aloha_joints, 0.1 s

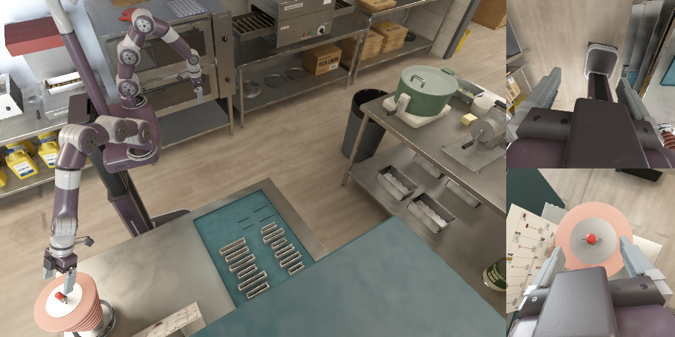R joints 122 46 2 89 -48 13 62, -283 -667 390, -43 -37 -83, -65 76 0, 93. L joints 0 18 8 118 0 36 0, 396 186 422, 0 0 -100, 0 -100 0, 94. Torso joints 941. Base. Camera 204 -1255 1398, 22 63 -75, 94 -34 0
[-0.002, 0.314, 0.133, 2.064, 0.000, 0.630, 0.003, 1.00, 2.130, 0.811, 0.039, 1.556, -0.838, 0.230, 1.078, 0.99, 0.941, 0.000, 0.000, 0.000]

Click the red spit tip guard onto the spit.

[-0.003, 0.315, 0.133, 2.064, 0.001, 0.631, 0.002, 1.00, 2.117, 0.649, 0.080, 1.699, -0.881, 0.231, 1.133, 1.00, 0.941, 0.000, 0.000, 0.000]
